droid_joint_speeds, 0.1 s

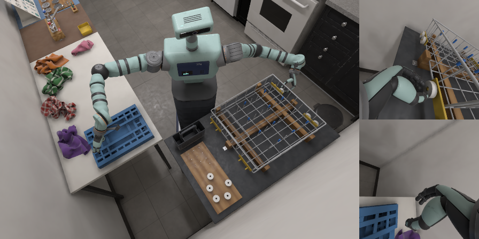R joints 85 93 -79 91 89 -81 61, 525 -532 1101, -12 -32 -94, 94 -34 0, 45, tips 13 10 105, 20 68 105, 6 68 105. L joints -36 39 58 75 145 -107 44, 115 604 912, 41 -84 -35, -71 -54 46, 14, tips 13 -26 104, 20 -52 105, 6 -53 105. Torso joints 278. Base. Camera 894 -7 2101, -45 -8 -89, 2 100 -10

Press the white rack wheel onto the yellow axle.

[0.00, 0.00, 0.00, 0.00, 0.00, 0.00, 0.00, 0.44, 0.000, 0.000, 0.000, 0.000, 0.000, 0.000, 0.000, 0.000, 0.000, -0.03, -0.11, -0.02, 0.23, -0.08, 0.11, 0.05, 0.82, 0.000, 0.000, 0.000, 0.000, 0.000, 0.000, 0.000, 0.000, 0.000, 0.000, 0.000, 0.000, 0.00]
